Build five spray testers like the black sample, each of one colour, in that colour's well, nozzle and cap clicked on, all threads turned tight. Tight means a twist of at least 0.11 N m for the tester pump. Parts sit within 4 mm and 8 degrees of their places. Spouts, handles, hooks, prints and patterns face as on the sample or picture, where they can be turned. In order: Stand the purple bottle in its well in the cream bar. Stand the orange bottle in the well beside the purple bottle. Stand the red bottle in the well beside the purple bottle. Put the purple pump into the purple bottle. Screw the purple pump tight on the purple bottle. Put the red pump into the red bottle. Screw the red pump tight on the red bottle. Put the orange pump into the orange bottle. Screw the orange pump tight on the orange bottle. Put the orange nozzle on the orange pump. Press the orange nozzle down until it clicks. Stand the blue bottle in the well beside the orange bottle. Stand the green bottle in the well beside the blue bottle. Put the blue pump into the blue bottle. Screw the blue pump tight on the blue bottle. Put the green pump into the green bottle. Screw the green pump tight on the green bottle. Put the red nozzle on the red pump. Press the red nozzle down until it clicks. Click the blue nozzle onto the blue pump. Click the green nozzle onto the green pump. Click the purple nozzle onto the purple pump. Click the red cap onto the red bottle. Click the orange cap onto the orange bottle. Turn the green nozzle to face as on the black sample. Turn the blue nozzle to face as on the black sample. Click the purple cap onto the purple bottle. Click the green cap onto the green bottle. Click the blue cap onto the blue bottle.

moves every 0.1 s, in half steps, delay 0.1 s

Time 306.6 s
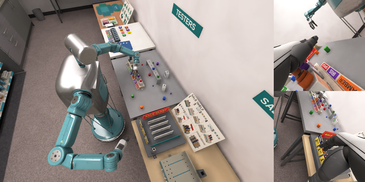C556 R473731292500600500543500590096t515488623i521606624m504606625e396688275 L492762480499590455502545589030t556396574i527357597m505346602e433702529

L502420501529500499500
L505408508534502498500e495434523
L508406514536500499500
L512422526533500500500
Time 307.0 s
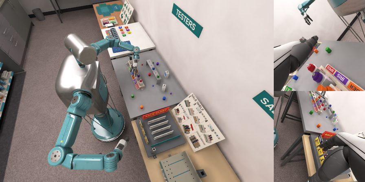C556 R473731292500600500543500590096t515488623i521606624m504606625e396688275 L493746481500597475503525597030t556396574i527357597m505346602e431690534

L514446537529500502500
L514478535522500502500
L510504525516500501500
L506512513
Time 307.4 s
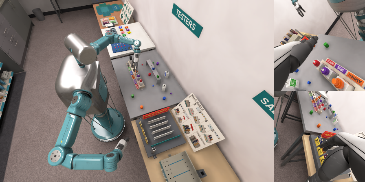C556 R473731292500600500543500590096t515488623i521606624m504606625e396688275 L495734489499600496503504600030t556396574i527357597m505346602e433683535

L502506504503500499500
hold
L500500500
hold
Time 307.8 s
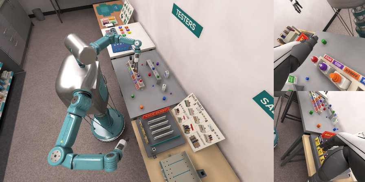C556 R473731292500600500543500590096t515488623i521606624m504606625e396688275 L496735491500600500503500600030t556396574i527357597m505346602e433683535

Lt511508504i499504505m500502502
Lt523533521i499514515m501511510
Lt514563538i498524521m501526518
Lt480586546i498532522m502539520
Lt442588531i498524514m501536513
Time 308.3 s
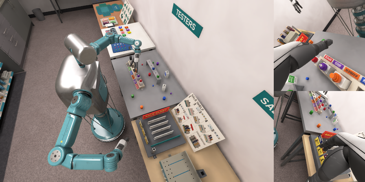C556 R473731292500600500543500590096t515488623i521606624m504606625e396688275 L496735491500600500503500600053t576437602i525374614m505364616e433683535

Lt449559513i499515507
Lt465532499
Lt487512497
Lt492505498 B501499499
